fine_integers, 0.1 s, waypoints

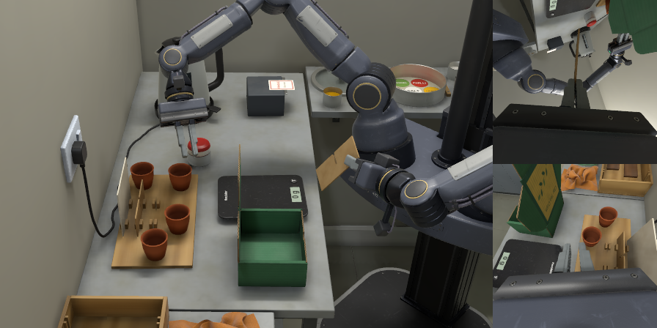R 507 -391 170, 38 64 -66, 86 -51 0, 14. L 381 -25 260, -32 -92 -22, 81 -39 44, 2. Base. Camera 1325 586 1046, -58 -56 -58, -70 72 1
50732,-39063,16988,-22142,-12541,-9952,1371,38102,-2463,26044,17794,7185,-10067,170,0,0,0

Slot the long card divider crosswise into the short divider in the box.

55186,-44751,14946,-24985,-11904,-9210,1371,38339,-2713,25931,19808,5606,-8732,0,-4,6,9
